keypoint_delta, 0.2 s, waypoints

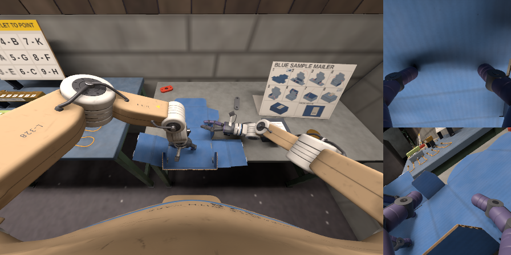R 70 534 404, -96 10 27, 28 54 79, 59, tips 0 -38 146, 0 37 147. L -41 594 298, 4 97 23, -99 0 14, 72, tips 0 45 146, 0 -43 146. Base. Head 0 54. Camera 1412, 0 81 58, 100 0 0

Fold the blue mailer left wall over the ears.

R500502498498496497500503503t500500500i500500500 L499509500494501498503501497t500499501i500497502 B500500500
